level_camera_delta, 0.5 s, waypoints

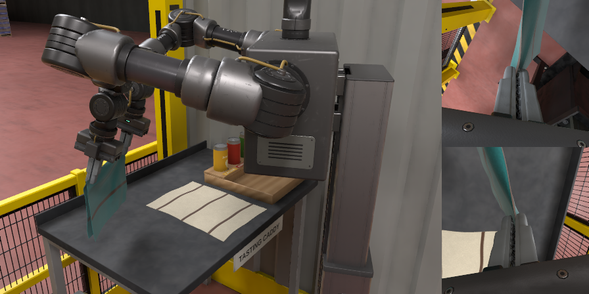R -306 471 1191, -31 95 -1, -92 -30 24, 3. L -344 471 987, -31 95 -3, 93 29 -23, 2. Base. Camera 1537, 0 36 93, 100 0 0

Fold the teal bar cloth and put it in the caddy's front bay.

R395455509514467526503 L471455508513467527498 B500500500
